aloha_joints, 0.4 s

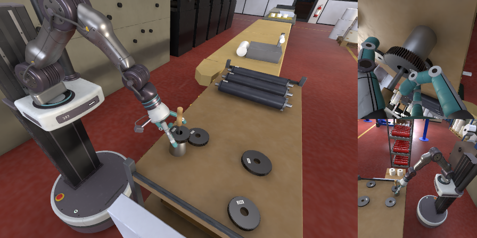R joints -15 39 102 9 -120, 534 124 84, 47 12 -87, -63 73 -24, 89, tips 0 -68 123, -15 -9 80, -59 34 123. Torso joints 577. Camera 750 -231 508, -36 67 -65, 86 50 5
[-0.253, 0.677, 1.789, 0.162, -2.088, 0.75, 0.000, -0.068, 0.123, -0.015, -0.009, 0.080, -0.059, 0.034, 0.123, 0.577]

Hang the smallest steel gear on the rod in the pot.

[-0.253, 0.561, 1.722, 0.486, -2.090, 0.75, 0.000, -0.067, 0.124, -0.015, -0.009, 0.080, -0.059, 0.035, 0.123, 0.577]
